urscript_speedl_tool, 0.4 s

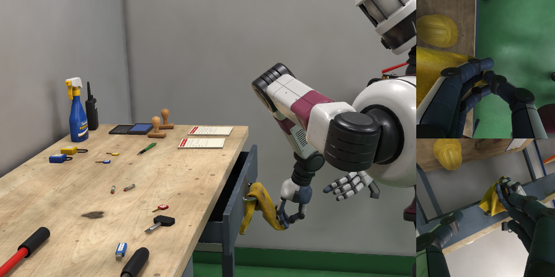R 382 691 1794, -89 38 -27, 16 -29 -94, 68, tips 0 -43 145, 23 42 147, 0 42 147, -23 42 147. L 214 743 1683, -27 94 20, 93 31 -18, 0, tips 0 7 145, 23 2 144, 0 -9 150, -23 6 144. Camera 1451, -1 27 96, 100 4 0

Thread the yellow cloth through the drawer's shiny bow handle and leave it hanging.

speedl(in_tool([0.000, 0.000, 0.000, 0.00, 0.00, 0.00]), a=5) # right
rq_move(117) # right
set_thumb([0.000, 0.000, 0.000]) # right
set_index([0.000, 0.000, 0.000]) # right
set_middle([0.000, 0.000, 0.000]) # right
set_ring([0.000, 0.000, 0.000]) # right
speedl(in_tool([0.000, 0.000, 0.000, 0.00, 0.00, 0.00]), a=5) # left
rq_move(212) # left
set_thumb([0.000, 0.067, 0.016]) # left
set_index([0.000, -0.051, 0.008]) # left
set_middle([0.000, -0.066, 0.009]) # left
set_ring([0.000, -0.051, 0.007]) # left
